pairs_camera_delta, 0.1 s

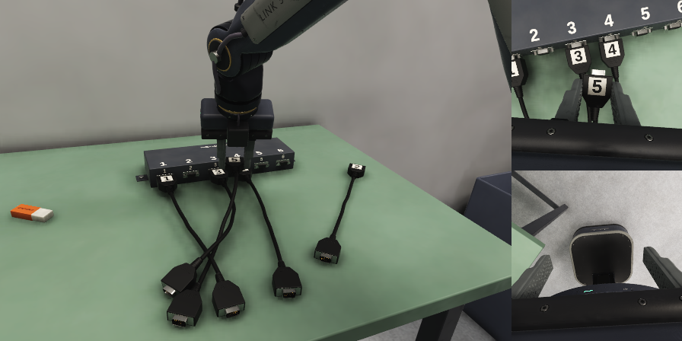R 608 -51 451, -5 90 44, 92 21 -34, 110. L -37 -17 659, -8 67 74, 99 0 11, 33. Camera 346, 5 -90 -44

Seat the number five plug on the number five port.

R: position x=+0 y=+0 z=+0 rotation rx=+0.1 ry=+0.0 rz=+0.0 | L: position x=+38 y=-11 z=+25 rotation rx=+0.4 ry=-7.6 rz=-3.7 grip=-11
